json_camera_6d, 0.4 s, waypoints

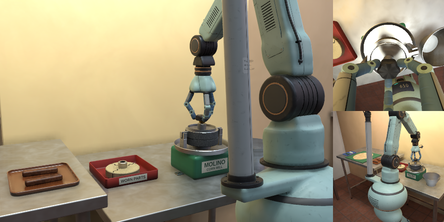R 128 20 1193, 0 98 18, 95 6 -31, 41, tips 0 -28 145, 25 14 146, -25 14 146. Base. Camera 1232, 1 -98 -18
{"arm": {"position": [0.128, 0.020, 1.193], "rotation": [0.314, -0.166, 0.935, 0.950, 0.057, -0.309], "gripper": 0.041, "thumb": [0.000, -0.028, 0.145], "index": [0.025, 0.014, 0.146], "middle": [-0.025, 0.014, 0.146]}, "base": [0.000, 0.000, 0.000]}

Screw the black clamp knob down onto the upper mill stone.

{"arm": {"position": [0.129, 0.020, 1.193], "rotation": [0.744, -0.111, 0.659, 0.668, 0.132, -0.732], "gripper": 0.045, "thumb": [0.000, -0.031, 0.146], "index": [0.027, 0.016, 0.146], "middle": [-0.028, 0.016, 0.146]}, "base": [0.000, 0.000, 0.000]}
